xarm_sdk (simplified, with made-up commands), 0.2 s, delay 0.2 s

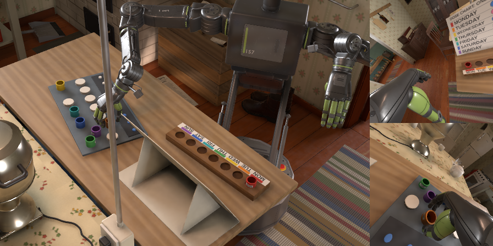R 436 -512 36, 0 0 -100, 67 -74 0, 45, tips 15 16 124, 24 77 125, 6 77 125, -10 40 66, -21 39 59. L 436 246 285, 0 0 -100, -100 0 0, 96, tips 15 12 123, 21 -106 124, 4 -106 125, -13 -107 122, -28 -104 102. Base. Camera 1689 77 1262, -72 -17 -67, -26 96 4
right.set_servo_cartesian([436.4, -511.6, 36.1, 180.0, 0.3, 42.4])
right.set_gripper_position(401)
right.move_thumb(15.0, 16.4, 124.5)
right.move_index(23.8, 76.6, 125.2)
right.move_middle(6.4, 76.9, 125.4)
right.move_ring(-10.3, 40.1, 65.7)
right.move_little(-21.2, 39.5, 59.1)
left.set_servo_cartesian([436.5, 245.9, 284.9, 180.0, 0.1, -90.0])
left.set_gripper_position(850)
left.move_thumb(15.1, 12.0, 123.1)
left.move_index(21.1, -105.7, 124.2)
left.move_middle(4.0, -106.2, 125.3)
left.move_ring(-12.5, -106.9, 121.5)
left.move_little(-28.1, -104.4, 102.2)
base.move(0.0, 0.0, 0.0)

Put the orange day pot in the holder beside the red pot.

right.set_servo_cartesian([436.4, -511.7, 36.1, 180.0, 0.3, 42.4])
right.set_gripper_position(259)
right.move_thumb(15.0, 25.3, 124.5)
right.move_index(23.9, 67.2, 125.3)
right.move_middle(6.3, 68.2, 125.4)
right.move_ring(-10.3, 39.9, 65.6)
right.move_little(-21.5, 39.5, 58.5)
left.set_servo_cartesian([436.6, 245.7, 284.9, 180.0, 0.1, -90.0])
